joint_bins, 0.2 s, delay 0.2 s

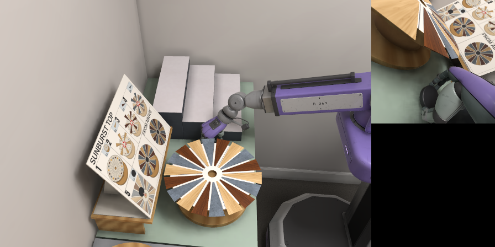R joints 10 72 17 30 -43 -66, 618 -35 39, 10 -14 -98, 81 59 0, 49, tips 15 13 122, 24 77 123, 6 78 123, -8 28 67, -17 30 58. Torso joints 691. Base. Camera 555 944 1109, 12 -71 -69, -99 -12 -4

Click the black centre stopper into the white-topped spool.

131 149 129 123 107 135 93 128 128 128 128 128 128 128 128 128 128 128 128 128 128 128 128 128 128 128
